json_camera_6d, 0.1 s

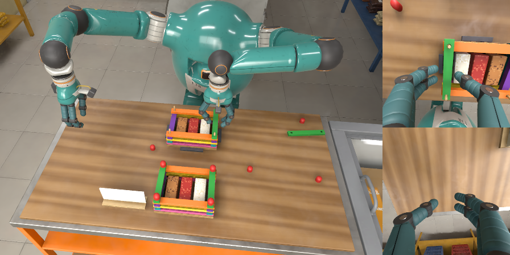R -352 -32 950, 0 67 74, -14 74 -66, 31, tips 0 -24 146, 12 24 146, -12 23 147. L 85 -24 1024, 1 68 73, -99 -7 8, 31, tips 0 25 146, 12 -23 147, -12 -24 146. Base. Camera 839, 0 -67 -74
{"right": {"position": [-0.352, -0.032, 0.950], "rotation": [0.990, 0.105, -0.090, -0.138, 0.736, -0.663], "gripper": 0.031, "thumb": [0.000, -0.024, 0.146], "index": [0.012, 0.024, 0.146], "middle": [-0.012, 0.023, 0.147]}, "left": {"position": [0.085, -0.024, 1.024], "rotation": [-0.109, 0.728, -0.676, -0.994, -0.073, 0.082], "gripper": 0.031, "thumb": [0.000, 0.025, 0.146], "index": [0.012, -0.023, 0.147], "middle": [-0.012, -0.024, 0.146]}, "base": [0.000, 0.000, 0.000]}

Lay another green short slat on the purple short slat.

{"right": {"position": [-0.352, -0.032, 0.950], "rotation": [0.990, 0.105, -0.090, -0.138, 0.735, -0.663], "gripper": 0.031, "thumb": [0.000, -0.024, 0.146], "index": [0.012, 0.024, 0.146], "middle": [-0.012, 0.024, 0.147]}, "left": {"position": [0.111, -0.035, 1.013], "rotation": [-0.153, 0.724, -0.673, -0.988, -0.105, 0.111], "gripper": 0.032, "thumb": [0.000, 0.026, 0.146], "index": [0.012, -0.023, 0.147], "middle": [-0.012, -0.024, 0.146]}, "base": [0.000, 0.000, 0.000]}
